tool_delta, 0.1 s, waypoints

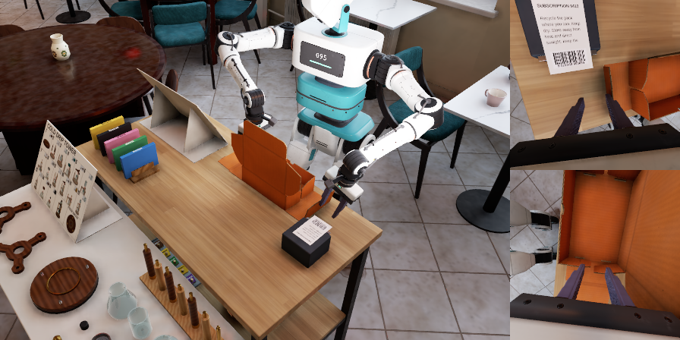R 4 1061 1353, 0 100 -1, -72 -1 -69, 49. L 268 1085 1086, -18 97 19, -67 -26 70, 51. Base. Camera 1943, 0 64 77, 100 -1 0

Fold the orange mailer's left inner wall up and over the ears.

R498500510503500500501 L500501511495501500501 B500500501
